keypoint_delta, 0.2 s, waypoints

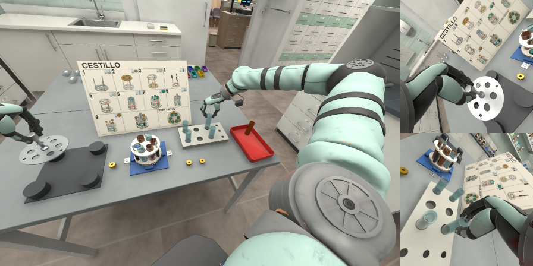R 80 394 500, 0 100 0, -99 0 14, 19, tips 12 22 105, 20 54 105, 5 54 105. L -396 294 240, 0 100 0, 13 0 -99, 11, tips 13 -26 104, 20 -50 106, 5 -50 105. Base. Camera 496, 7 71 70, 100 -9 0

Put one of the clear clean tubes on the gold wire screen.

R495426495485500502513500499t501512497i499495498m500497499 L500499500499500510502500488t501490497i499506498m500503499 B500500500
